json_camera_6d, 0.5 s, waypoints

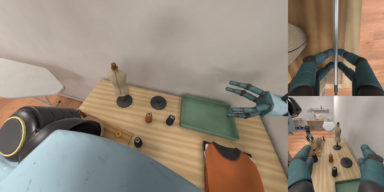R 341 9 370, -89 -20 42, 41 -76 51, 112, tips 19 -66 131, 19 66 131, -19 66 131, -19 -66 131. L -408 306 585, 0 58 81, -38 75 -54, 6, tips 19 10 131, 19 -12 131, -19 -12 131, -19 11 130. Base. Head 29 54. Camera 731, 0 -58 -81
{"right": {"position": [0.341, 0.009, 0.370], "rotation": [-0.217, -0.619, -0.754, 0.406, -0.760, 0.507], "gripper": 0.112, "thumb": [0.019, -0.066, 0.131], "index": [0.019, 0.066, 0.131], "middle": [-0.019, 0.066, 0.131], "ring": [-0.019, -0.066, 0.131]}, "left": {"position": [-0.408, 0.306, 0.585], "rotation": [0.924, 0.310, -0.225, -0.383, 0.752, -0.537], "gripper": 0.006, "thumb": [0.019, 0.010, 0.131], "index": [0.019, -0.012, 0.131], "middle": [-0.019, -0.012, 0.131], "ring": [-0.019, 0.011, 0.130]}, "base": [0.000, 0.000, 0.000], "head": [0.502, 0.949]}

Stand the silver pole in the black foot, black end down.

{"right": {"position": [0.341, 0.009, 0.370], "rotation": [-0.218, -0.618, -0.755, 0.406, -0.761, 0.506], "gripper": 0.112, "thumb": [0.019, -0.066, 0.131], "index": [0.019, 0.066, 0.131], "middle": [-0.019, 0.066, 0.131], "ring": [-0.019, -0.066, 0.131]}, "left": {"position": [-0.407, 0.209, 0.532], "rotation": [0.952, 0.171, -0.256, -0.274, 0.848, -0.453], "gripper": 0.000, "thumb": [0.019, -0.002, 0.125], "index": [0.019, 0.007, 0.122], "middle": [-0.019, 0.007, 0.122], "ring": [-0.019, -0.007, 0.122]}, "base": [0.000, 0.000, 0.000], "head": [0.503, 0.949]}
